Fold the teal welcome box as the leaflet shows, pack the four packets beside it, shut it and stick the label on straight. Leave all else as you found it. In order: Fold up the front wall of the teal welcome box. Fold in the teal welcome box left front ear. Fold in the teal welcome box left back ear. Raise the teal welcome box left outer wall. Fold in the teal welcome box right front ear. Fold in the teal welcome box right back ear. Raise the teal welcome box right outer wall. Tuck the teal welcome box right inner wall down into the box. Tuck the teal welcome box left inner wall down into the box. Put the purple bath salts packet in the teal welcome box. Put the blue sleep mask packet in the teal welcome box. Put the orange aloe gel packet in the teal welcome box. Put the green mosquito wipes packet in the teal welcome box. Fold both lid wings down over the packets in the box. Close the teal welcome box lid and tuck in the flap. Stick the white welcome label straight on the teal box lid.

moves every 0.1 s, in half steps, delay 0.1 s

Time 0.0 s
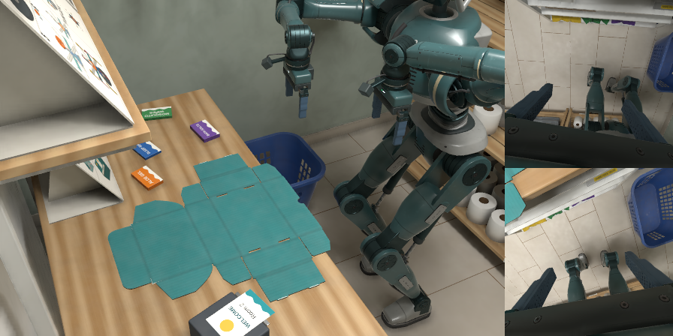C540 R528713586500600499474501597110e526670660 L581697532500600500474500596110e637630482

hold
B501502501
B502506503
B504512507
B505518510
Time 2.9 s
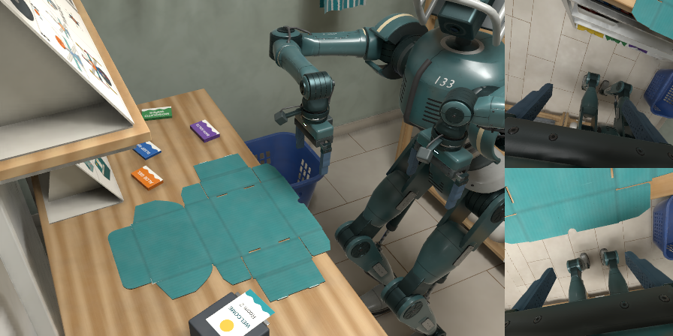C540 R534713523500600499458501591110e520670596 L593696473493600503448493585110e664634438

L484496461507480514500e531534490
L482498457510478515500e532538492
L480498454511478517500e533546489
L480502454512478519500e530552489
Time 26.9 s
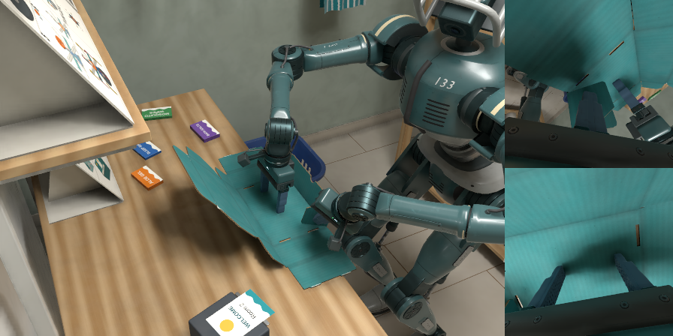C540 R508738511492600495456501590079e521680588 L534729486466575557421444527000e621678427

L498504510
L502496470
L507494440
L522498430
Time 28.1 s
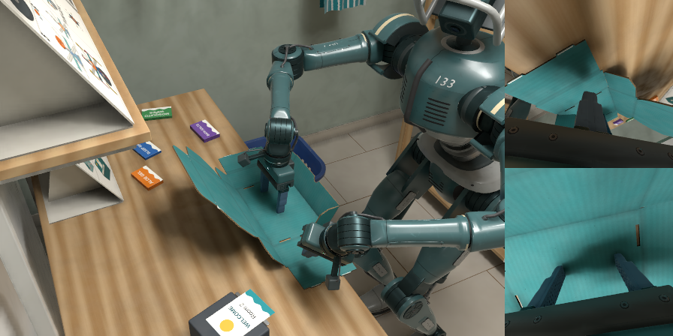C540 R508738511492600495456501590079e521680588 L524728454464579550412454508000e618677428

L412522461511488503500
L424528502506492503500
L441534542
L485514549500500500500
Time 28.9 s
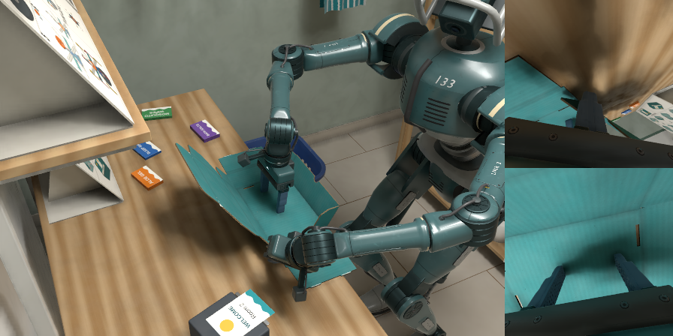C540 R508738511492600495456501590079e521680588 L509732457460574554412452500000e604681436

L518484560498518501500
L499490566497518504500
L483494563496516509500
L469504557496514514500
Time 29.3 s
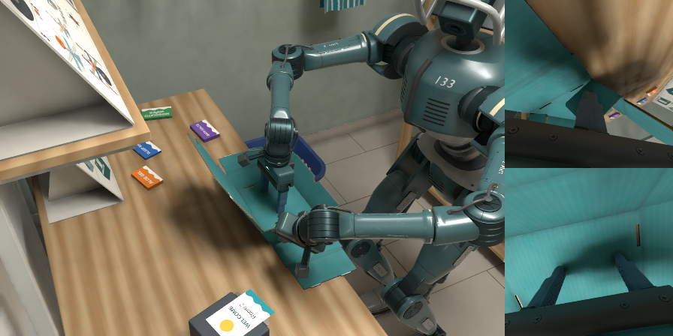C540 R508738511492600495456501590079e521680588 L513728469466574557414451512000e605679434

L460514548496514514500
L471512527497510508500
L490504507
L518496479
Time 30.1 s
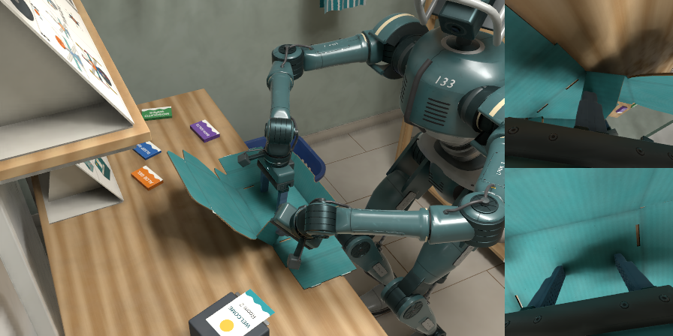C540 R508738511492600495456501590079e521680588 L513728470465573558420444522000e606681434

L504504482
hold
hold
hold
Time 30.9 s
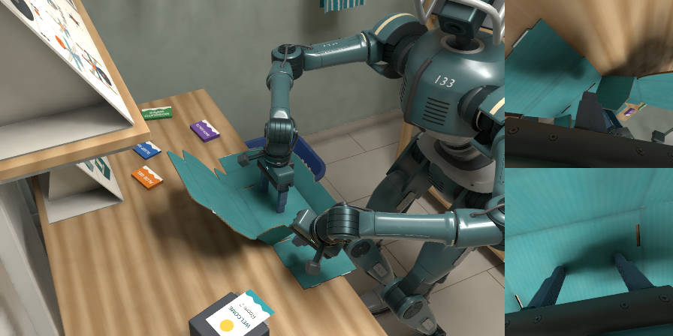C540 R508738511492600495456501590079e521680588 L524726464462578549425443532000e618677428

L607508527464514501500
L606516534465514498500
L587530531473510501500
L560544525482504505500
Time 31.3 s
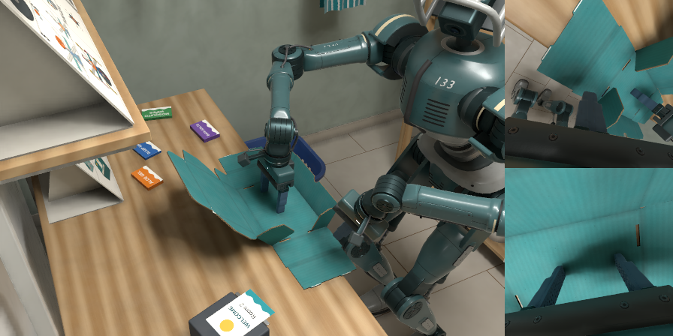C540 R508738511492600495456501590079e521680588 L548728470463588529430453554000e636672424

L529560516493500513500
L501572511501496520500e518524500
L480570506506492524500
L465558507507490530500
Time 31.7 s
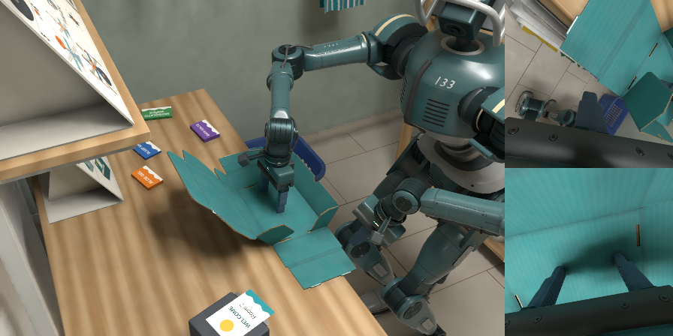C540 R508738511492600495456501590079e521680588 L556740473455586522435451558000e642676424

L455548508506488533500
L450536508508488532500
L464502501508492523500
L483466489507498512500
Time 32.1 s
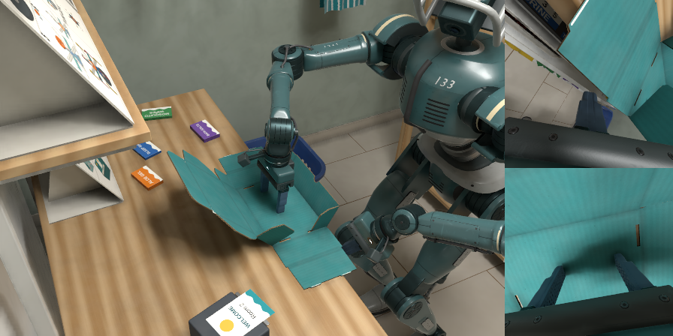C540 R508738511492600495456501590079e521680588 L547751475434572521444434550000e641685424

L492444489507500505500
L491436496510500502500
L486436507513502502500
R502520504 L483438520514504504500
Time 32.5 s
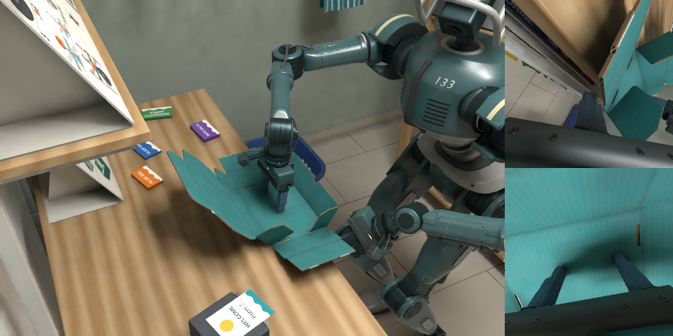C540 R508738511492600495456501590079e521680588 L545741474430567525447428545000e644682424

L478448536515504503500e481480499
L475462547515504503500
L480476535514502504500
L493492513505502502500
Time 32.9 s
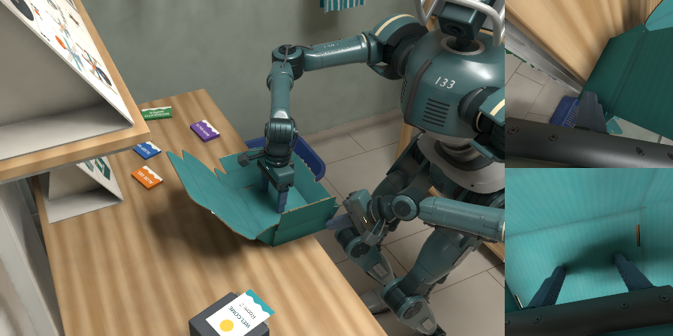C540 R508738511492600495456501590079e521680588 L541730481429562534450422539000e641678424

L512514480499502498500
L529536453494506492500
L552542452473516474500
L565528473453528453500
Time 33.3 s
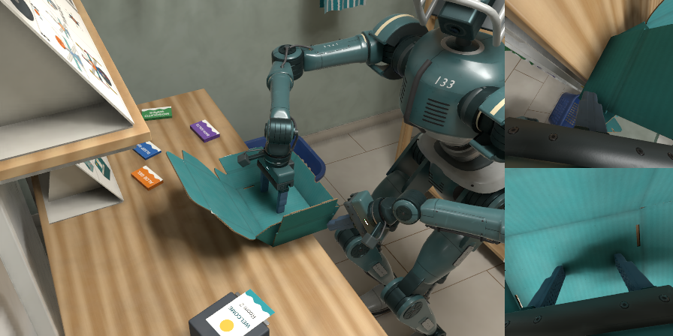C540 R508738511492600495456501590079e521680588 L543732478431563536450423540000e644678423

L551514489461524460500
L520506496484510482500
hold
L499500498
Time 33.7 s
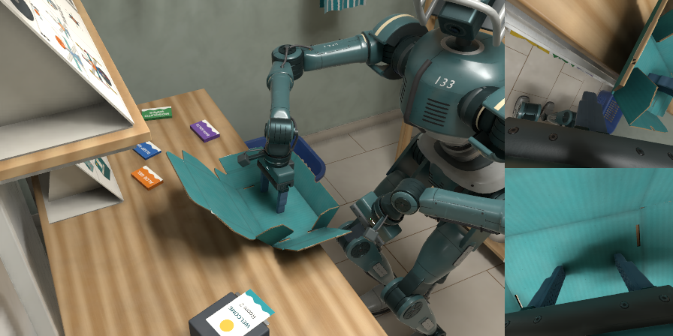C540 R508738511492600495456501590079e521680588 L553736475454585527442448563000e641673424

R502518504 L498498501498500501540
R502488504 L494464510489498501540
R502446504502500499460 L488420524477496499540
R501416506498500501460 L484400533470494500540
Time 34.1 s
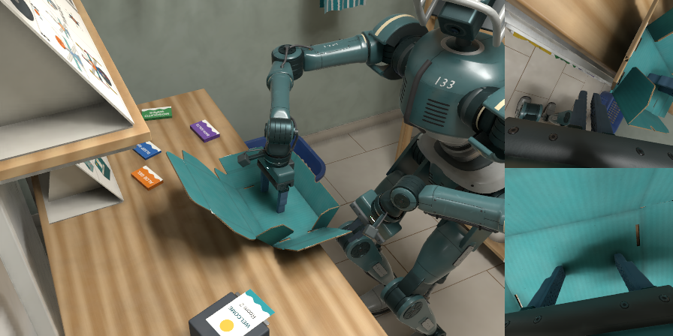C540 R509737512493600496456500590079e521680588 L553732475454585523442451565013e640672424

R506418515494502501460 L482402534470494498540e425430521
R510434528491506500460 L463426533473502492540e410430531
R515446542486510499460 L439454534477512483540e393442545
R521464557480514497460 L418484534482520471500
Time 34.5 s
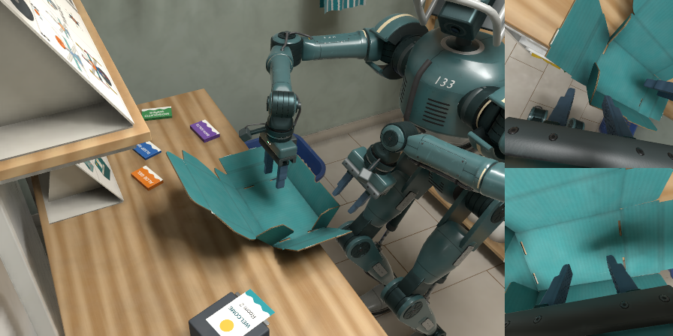C540 R510720515492599492458504591051e520672594 L547712483456590504439467573049e624658428

R528478571476516497460 L405500534484526465500
R530486579474516498467 L402512533487528466500
R531486581471518497500 L406520531489528467500
R532496578470518495500 L427546525491520475500
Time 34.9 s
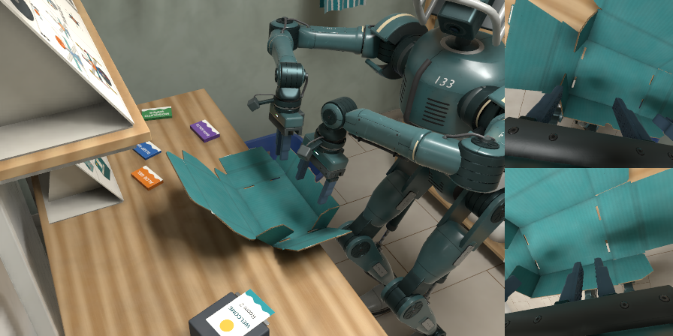C540 R516714530491597475469521593015e520672618 L528711491480598499449491586080e596653445

R532506574471518493500 L451576519495512487500
R530522566472520490500 L470596511497506495500
R527540556472520485500 L480604506
R520558546473516483500 L490586503
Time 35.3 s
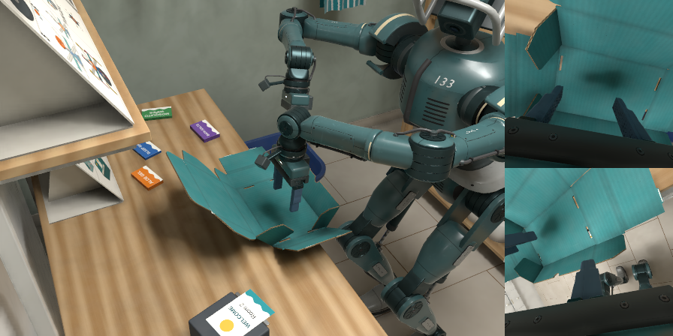C540 R523715546490589456484542589000e530677645 L516725496493600496458500591080e582662458

R511570533478514484500 L496556502
R499578514485510490500 L500534500
R481582499493504495500 L499526498501500502500
R461546486497502490500 L499522498
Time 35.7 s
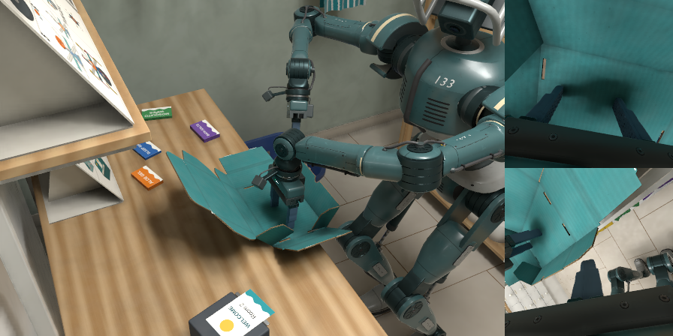C540 R525730553494581442498558581000e541683659 L514739496492600496458500591079e580669459

R445496477495504482500 L501522497
R445470464494508476500
R453466450495508469500
R474472437496508466500
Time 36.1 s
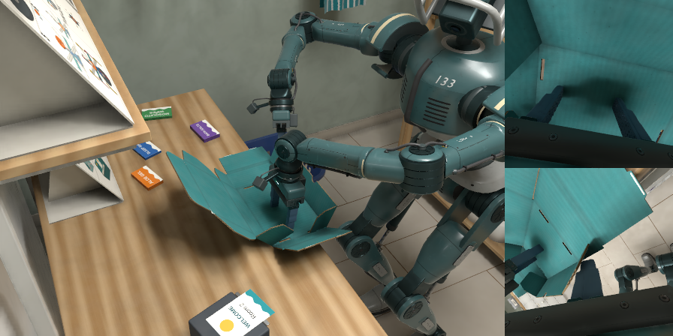C540 R515732548501579439509561579000e537686653 L514739496491600498458498591079e580669458

R493480427497508465500
R522496430501508463500e466510436
R540508438501510463500e477508451
R531510461501508477500e489508470 Le497500508
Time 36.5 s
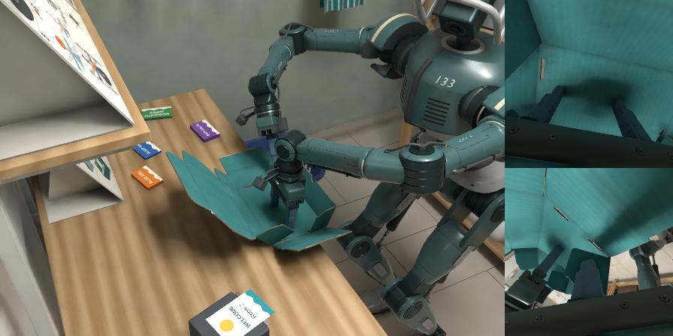C540 R514728534520575437530556577000e528688639 L514739496491600498458498591079e580669458

R511504487502502490500
R483498516
R461492541
R457496561
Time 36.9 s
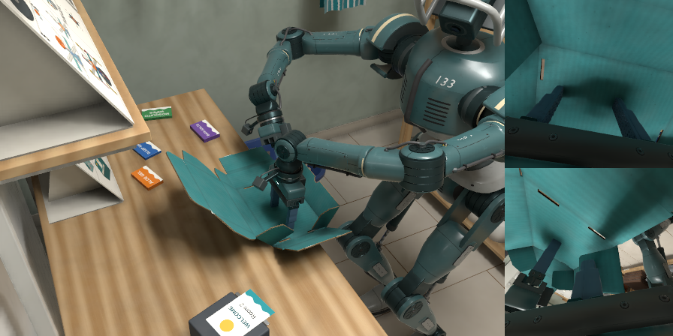C540 R517728530526573437538552576000e527689636 L514739496491600498458498591079e580668459

R467504570
R446502556505508502500
R410496536514516504500
R392494518515520503500
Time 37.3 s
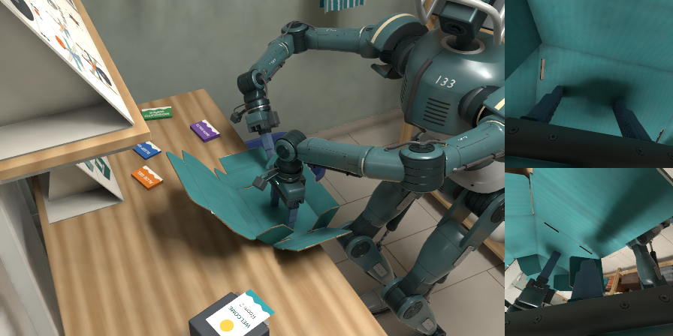C540 R507728544524574437540551576000e531688643 L514739496491600498458498591079e580668459

R393500507512520501500
R395510490504518498500
R397518473494516497500
R400522464490516494500
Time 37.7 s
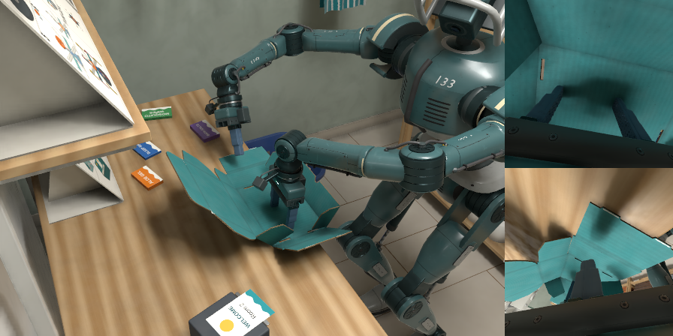C540 R484727546515579440550546573000e526687634 L514739496491600498458498591079e580668459

R404524463489514492500
R438530447493510495500
R483538425497506499500
R519520447500500500500
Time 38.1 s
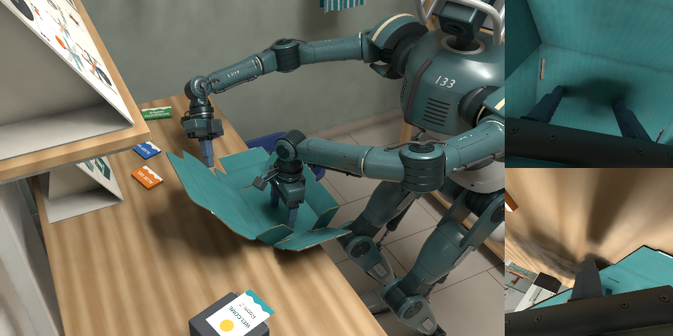C540 R466732537513573433559548565000e521690614 L514739496491600498458498591079e580668459

R542490489500496500500e502492538
R554476512501492502500
R561478509503486501500
R560480493502484499500
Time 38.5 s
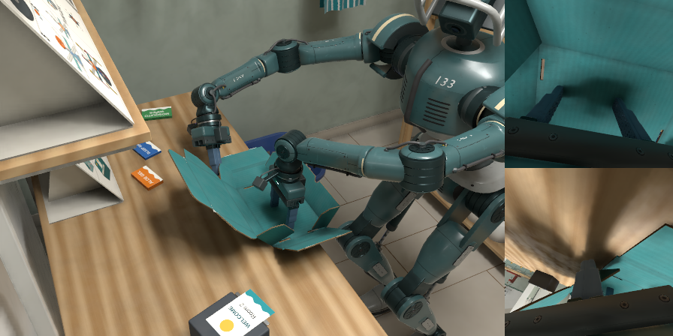C540 R474731532515573434557548566000e522690618 L514739496491600498458498591079e580668459

R554480478500482500500
R546486462497484504500
R537492446496486509500
R525502440495484512500
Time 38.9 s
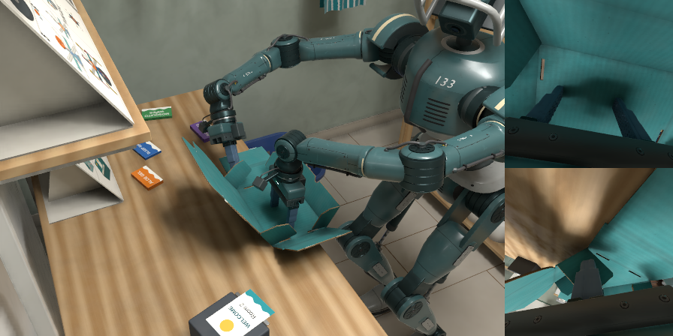C540 R486727528521574436548549573000e522689621 L514739496491600498458498591079e580668459

R510512438492484511500
R501516454495490507500
R500510482497496504500
R495498521
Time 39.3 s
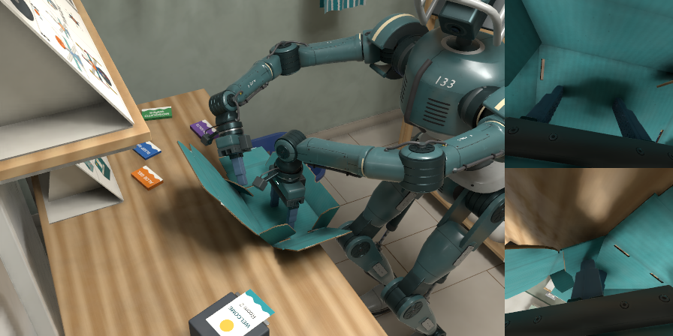C540 R490728516522573436536555575000e521690612 L514739496491600498458498591079e580668459

R490488555
R476492571
R465504571
R471508547
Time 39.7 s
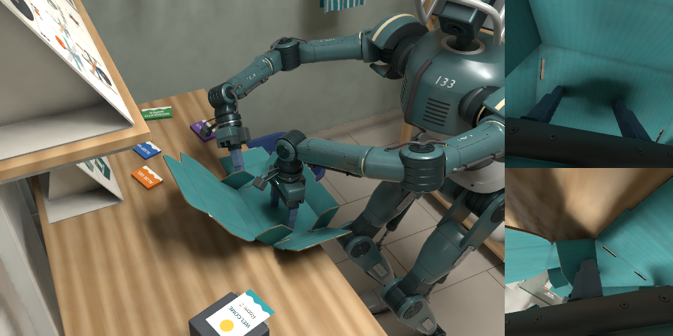C540 R488727525521573435535556575000e522690620 L514739496491600498458498591079e580668459

R485506519
hold
hold
hold
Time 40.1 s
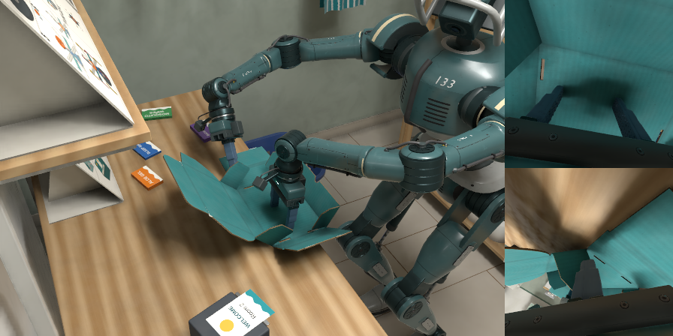C540 R484728532522573435535556575000e523690623 L514739496491600498458498591079e580668459

hold
R496502497
R495504498
hold
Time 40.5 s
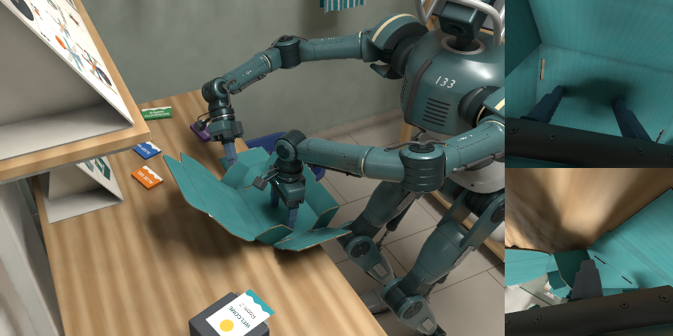C540 R484728531522573435535556575000e523690622 L514739496491600498458498591079e580668459

hold
R523494535507496517500
R549486571511490535500
R568488582513488538500
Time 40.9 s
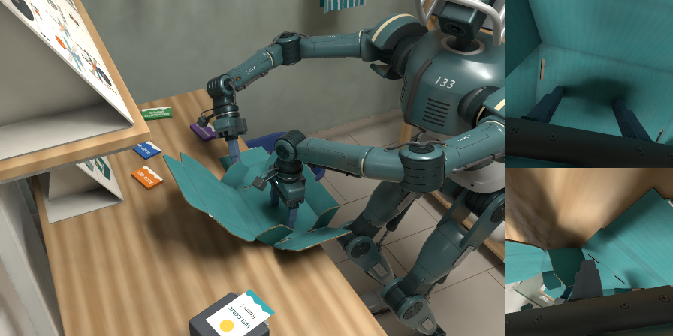C540 R487727537516577438528557577000e523689627 L514739496491600498458498591079e580668459

R581498573518488534500e542470593
R591508565522488529500e539470574
R597516560524486524500e535478558
R583528547517490520500
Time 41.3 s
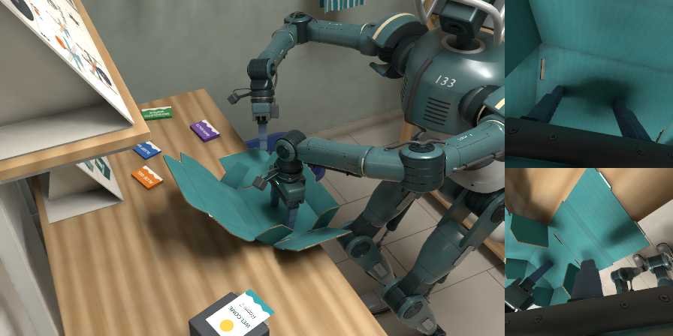C540 R507727553500587451507549587000e532683648 L514739496491600498458498591079e580668459

R561542531509494518500
R534560514496500514500
R510574497485504510500
R491572482479508511500
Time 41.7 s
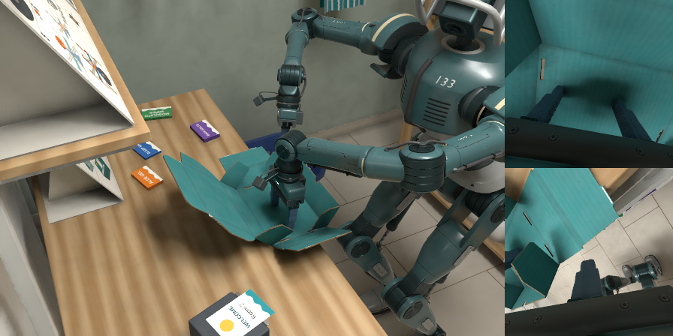C540 R518737558489587453499548588000e539683656 L514739496491600498458498591079e580668459

R481560469474510516500
R475550461471512518500
R471540459470512516500
R474504473478508509500
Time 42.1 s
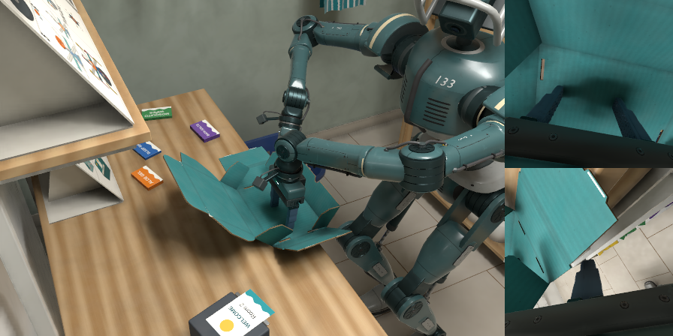C540 R514750551475574438499564577000e541690657 L514739496491600498458498591079e580668459

R480464492488502502500
R485442501492500497500
R489436497491498496500
R499436485489498492500
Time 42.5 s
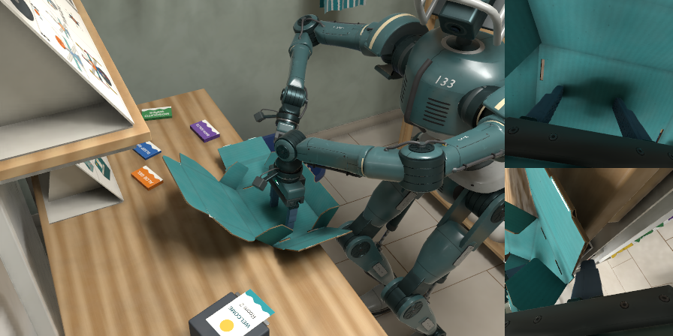C540 R511742549473568431499571570000e542690658 L514739496491600498458498591079e580668459

R506438472488498490500e491480496
R513448459486498491500
R517460450485496490500
R514476463489496492500
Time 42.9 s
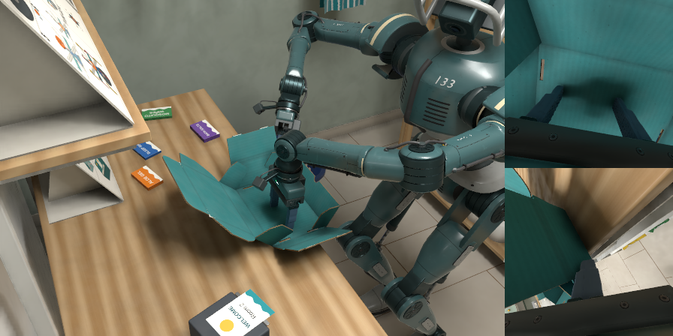C540 R513730543479562425503577563000e541686657 L514739496491600498458498591079e580668459

R504492486
R493516522502498499500
R485536553512494501500
R500542568538484503500
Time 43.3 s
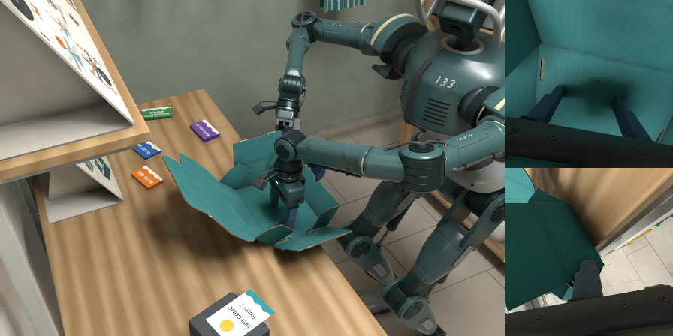C540 R513730543482562424503578563000e540687657 L514739496491600498458498591079e580668459

R523530565565472504500
R523514544554476503500
R508504519523490501500
R500504504506498499500
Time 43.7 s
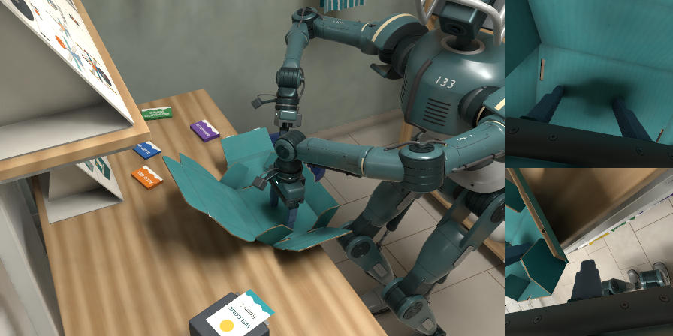C540 R517735555490584447490552585000e540683657 L514739496491600498458498591079e580668459

hold
R498500501502500499540 L501522497
R490488515506498503540 L485518490
R478474532511496508540 L463516481
